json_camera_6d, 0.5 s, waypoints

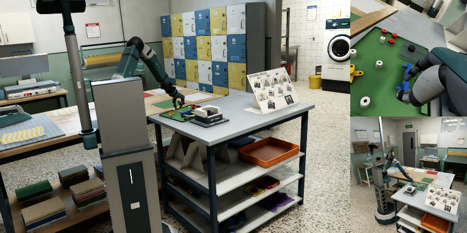R 22 -70 2056, -6 84 54, 87 -22 44, 12, tips 16 28 124, 16 67 125, 6 44 74. Base. Camera 624, -8 -95 -29
{"arm": {"position": [0.022, -0.070, 2.056], "rotation": [-0.487, -0.499, 0.716, 0.871, -0.223, 0.437], "gripper": 0.012, "thumb": [0.016, 0.028, 0.124], "index": [0.016, 0.067, 0.125], "middle": [0.006, 0.044, 0.074]}, "base": [0.000, 0.000, 0.000]}

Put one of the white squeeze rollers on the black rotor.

{"arm": {"position": [-0.029, -0.056, 2.082], "rotation": [-0.630, -0.399, 0.666, 0.773, -0.243, 0.585], "gripper": 0.012, "thumb": [0.016, 0.028, 0.124], "index": [0.015, 0.066, 0.125], "middle": [0.006, 0.043, 0.074]}, "base": [0.000, 0.000, 0.000]}
